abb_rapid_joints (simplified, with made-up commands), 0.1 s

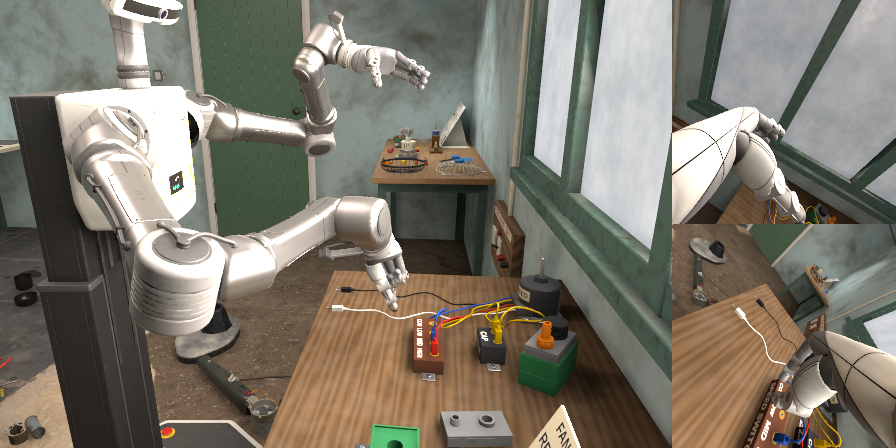R joints 42 62 -53 122 68 -50 -25, 587 -183 98, 30 -3 -95, 11 99 0, 8, tips 16 33 134, 17 68 136, 7 47 80, -11 43 71. L joints 61 46 -22 134 41 -92 119, 625 103 513, 41 -77 -49, -89 -46 -3, 104, tips 9 10 133, 25 -112 135, 7 -113 135, -11 -113 131. Torso joints 729. Base. Camera 508 -1086 547, -3 95 -30, 100 3 -2
T_ROB_R: MoveAbsJ [42.1,62.0,-52.5,122.3,68.3,-50.2,-25.4], v10, fine, tool0;
T_ROB_R: g_MoveTo 8.0;
T_ROB_R: Set_thumb [15.7,33.3,134.2];
T_ROB_R: Set_index [16.8,67.9,135.7];
T_ROB_R: Set_middle [6.7,47.1,79.8];
T_ROB_R: Set_ring [-10.6,43.2,71.0];
T_ROB_L: MoveAbsJ [60.5,45.5,-22.2,133.7,41.2,-92.1,119.4], v10, fine, tool0;
T_ROB_L: g_MoveTo 103.7;
T_ROB_L: Set_thumb [8.8,9.9,133.1];
T_ROB_L: Set_index [24.9,-112.5,134.8];
T_ROB_L: Set_middle [6.5,-112.5,135.3];
T_ROB_L: Set_ring [-11.4,-113.3,131.3];
Set_torso [729.1];
Set_base [0.0,0.0,0.0];

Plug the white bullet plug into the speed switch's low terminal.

T_ROB_R: MoveAbsJ [46.5,60.2,-53.0,120.1,78.7,-55.1,-24.1], v200, fine, tool0;
T_ROB_R: g_MoveTo 7.9;
T_ROB_R: Set_thumb [15.4,33.4,134.2];
T_ROB_R: Set_index [16.7,67.5,135.6];
T_ROB_R: Set_middle [6.6,47.3,79.4];
T_ROB_R: Set_ring [-10.6,43.2,70.5];
Set_base [0.1,0.0,0.0];
